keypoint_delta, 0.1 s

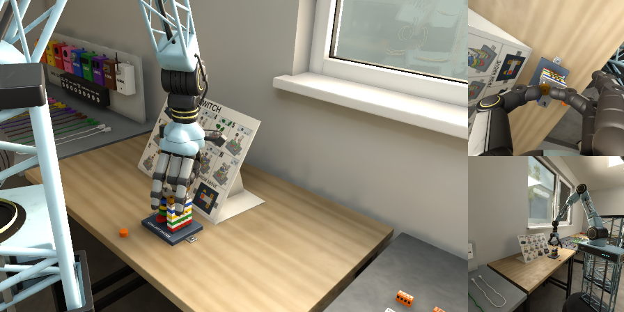R -104 505 884, -1 100 0, -34 -1 -94, 13, tips 0 -20 158, 30 95 176, 0 15 160, -30 95 176. Camera 636, 1 43 90, 100 -3 0

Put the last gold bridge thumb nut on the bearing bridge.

R500503500495499489504499512t500509495i500500500m500486493r500500500
